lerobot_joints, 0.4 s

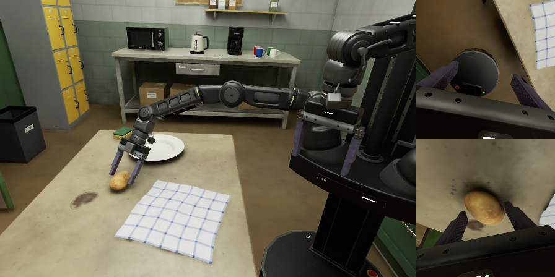R joints 51 63 -2 36 27 50 -95, 603 -679 34, 58 6 -81, -36 91 -19, 77. L joints -65 23 -26 99 -6 73 42, 389 -51 302, 0 0 -100, 0 -100 0, 110. Torso joints 519. Camera 977 112 618, -66 -61 -44, -69 72 4
{"right_j1.pos": 51.0, "right_j2.pos": 62.7, "right_j3.pos": -1.9, "right_j4.pos": 35.7, "right_j5.pos": 26.7, "right_j6.pos": 50.1, "right_j7.pos": -94.5, "right_grip.pos": 70, "left_j1.pos": -65.2, "left_j2.pos": 23.0, "left_j3.pos": -26.3, "left_j4.pos": 98.8, "left_j5.pos": -5.6, "left_j6.pos": 73.3, "left_j7.pos": 41.9, "left_grip.pos": 100, "t1.pos": 519.1}

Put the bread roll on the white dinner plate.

{"right_j1.pos": 50.9, "right_j2.pos": 62.4, "right_j3.pos": -1.7, "right_j4.pos": 36.8, "right_j5.pos": 26.9, "right_j6.pos": 48.8, "right_j7.pos": -94.7, "right_grip.pos": 45, "left_j1.pos": -65.2, "left_j2.pos": 23.0, "left_j3.pos": -26.3, "left_j4.pos": 98.8, "left_j5.pos": -5.6, "left_j6.pos": 73.4, "left_j7.pos": 41.9, "left_grip.pos": 100, "t1.pos": 519.1}
